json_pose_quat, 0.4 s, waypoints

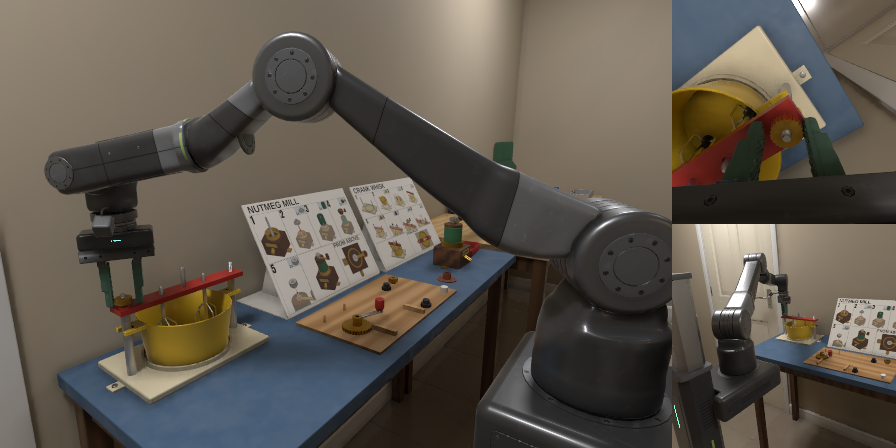R 734 278 161, -1 0 -100, 49 87 0, 34. Base. Camera 33 582 434, 60 -77 -21, -79 -61 0
{"arm": {"position": [0.734, 0.278, 0.161], "rotation": [0.003, -0.251, -0.968, 0.002], "gripper": 0.034}, "base": [0.000, 0.000, 0.000]}

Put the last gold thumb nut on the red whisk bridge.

{"arm": {"position": [0.733, 0.280, 0.161]}, "base": [0.000, 0.000, 0.001]}
